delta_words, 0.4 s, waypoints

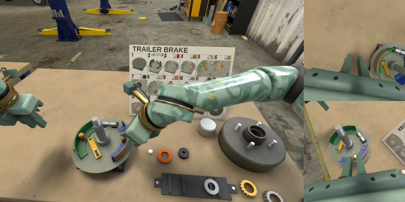R -74 349 251, -57 78 25, 40 0 92, 13. L -353 344 277, -1 98 22, 100 0 2, 20. Base. Head -12 42. Camera 1298, 0 67 74, 100 0 0

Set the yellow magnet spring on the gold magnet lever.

R left 78 down 4 near 33 ccw 4 close 4 L right 0 tipaway 0 B500500500 E500500
